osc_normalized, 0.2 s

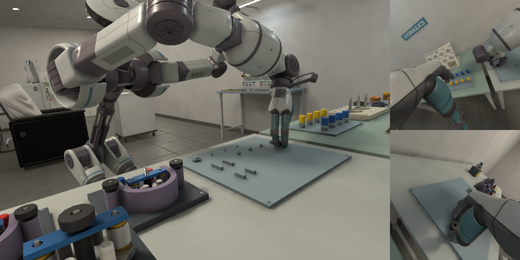R 765 75 22, 0 0 -100, 5 -100 0, 36, tips 21 30 153, 34 86 154, 9 86 154. L 539 380 347, 0 0 -100, -100 0 0, 119, tips 22 14 152, 30 -130 154, 6 -130 154. Camera 941 -677 241, -55 80 -23, 83 55 -7

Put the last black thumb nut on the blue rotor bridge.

[0.000, 0.000, 0.000, 0.000, 0.000, 0.000, 0.52, 0.000, 0.019, 0.000, 0.000, -0.020, 0.000, 0.000, -0.019, 0.000, 0.000, 0.000, 0.000, 0.000, 0.000, 0.000, -1.00, 0.000, 0.000, 0.000, 0.000, 0.000, 0.000, 0.000, 0.000, 0.000]
